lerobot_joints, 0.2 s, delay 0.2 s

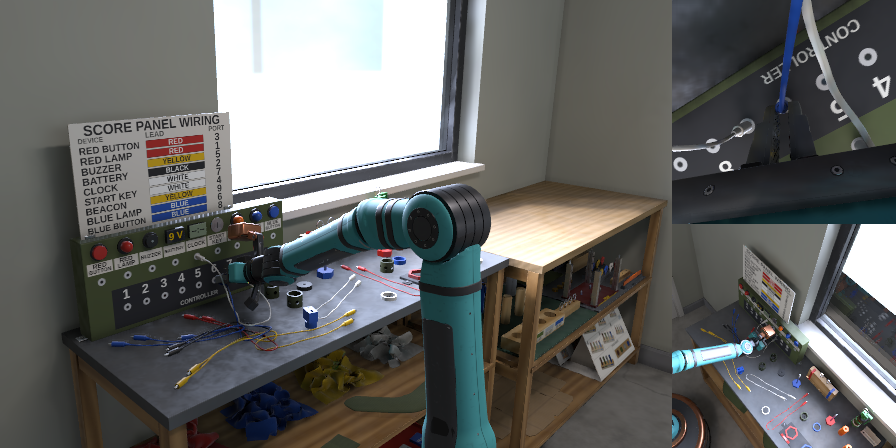R joints -2 2 117 114 14 -101, 829 79 920, 89 26 -38, -14 94 31, 11. Camera -524 739 1508, 76 -58 -28, -61 -80 1
{"j1.pos": -2.2, "j2.pos": 2.0, "j3.pos": 116.8, "j4.pos": 114.5, "j5.pos": 14.1, "j6.pos": -101.1, "grip.pos": 10}

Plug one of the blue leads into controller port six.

{"j1.pos": -2.4, "j2.pos": 3.3, "j3.pos": 115.8, "j4.pos": 118.2, "j5.pos": 14.1, "j6.pos": -104.7, "grip.pos": 0}
